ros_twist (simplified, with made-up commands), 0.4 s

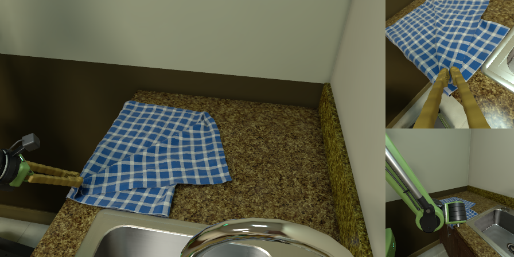R 581 19 971, 34 64 -69, 85 -53 -7, 2. Camera 1025 -463 1555, -24 77 -59, 95 30 0

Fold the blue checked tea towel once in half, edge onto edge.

twist: {linear: {x: 0.164, y: 0.019, z: 0.182}, angular: {x: -0.08, y: 0.03, z: 0.01}}
gripper: {position: 0.000}
